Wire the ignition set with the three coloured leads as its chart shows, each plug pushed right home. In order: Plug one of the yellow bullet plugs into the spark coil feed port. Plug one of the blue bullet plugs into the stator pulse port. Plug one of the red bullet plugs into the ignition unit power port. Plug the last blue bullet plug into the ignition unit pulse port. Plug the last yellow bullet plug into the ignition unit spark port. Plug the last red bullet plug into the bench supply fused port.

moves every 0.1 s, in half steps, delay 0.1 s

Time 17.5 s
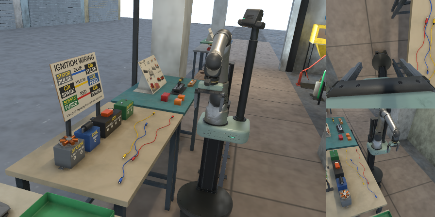C521 R560618561500600500404500529110e585542646

hold
R498500499
R496502500500500500494
R481510500497500501500
R458520500495500501486
R432532501489498503500
R409544499486498503484
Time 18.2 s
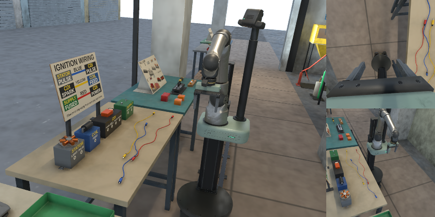C521 R555620561499600498404500528090e584542646

R395550500485498505500
R389554499484498504484
R389554499484498504500
R387554498484498504485
R388556496483498506500
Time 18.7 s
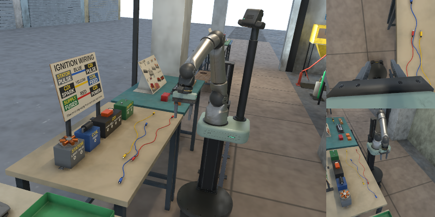C521 R527634560497599484404501526058e573545642

R390556497483498506492
R390554497483498506500
R388556496483498506500e416538496
R390558493484498504500e409546499
R391558491484498504500e411554500
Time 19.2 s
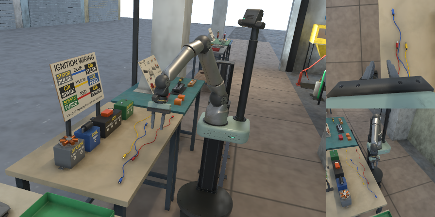C521 R496649559493595469403501524035e553553639

R394560490483498506500e412560503
R398560488483498506503
R409556485485498505500
R426552484488498504496
R448542483491498504500
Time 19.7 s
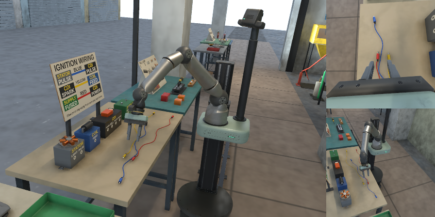C521 R468666556491589455402500522038e529569639

R467530485
R485516491497500501500
R495506497
R498502499
hold
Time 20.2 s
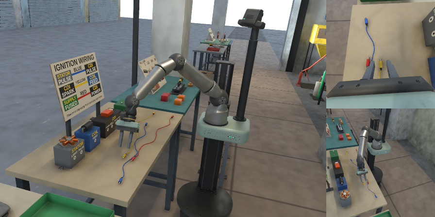C521 R460673553490587451402500521034e522578638

hold
hold
R500508500500500500503
R502520501500500500495
R503540502
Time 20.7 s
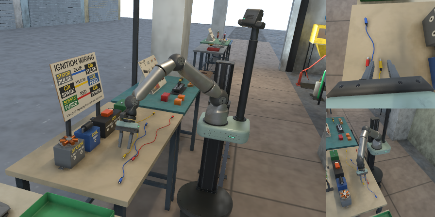C521 R460674553490587451402500521037e522579638

R503552502
R503544502
R502524501499500502500
hold
hold
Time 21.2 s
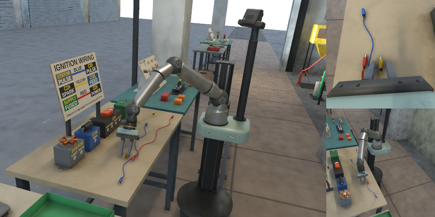C521 R461684554489587451402500521029e519583637

hold
R500500500
R500506500
R500510500
R500512500
R500510500
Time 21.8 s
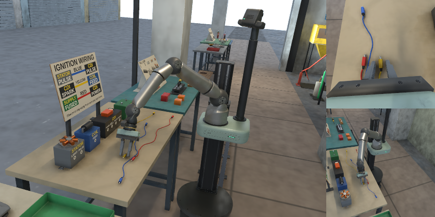C521 R461685554489586451402500521029e518584637

R500510500
R500516500
R500500500
hold
hold
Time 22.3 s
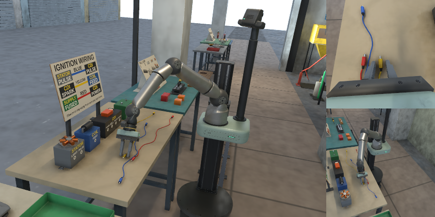C521 R461686554489586451402500521029e518584637

hold
hold
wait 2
R500500500500500500472
hold
hold
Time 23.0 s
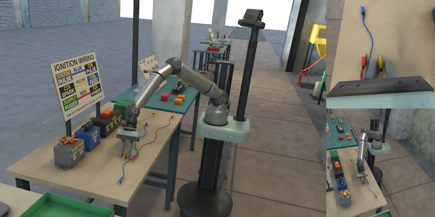C521 R461686554489587451402500521012e518584637

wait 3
R500498500
R500496500
R500486500501504498500
R497476501501510498500
R493468503500522500500
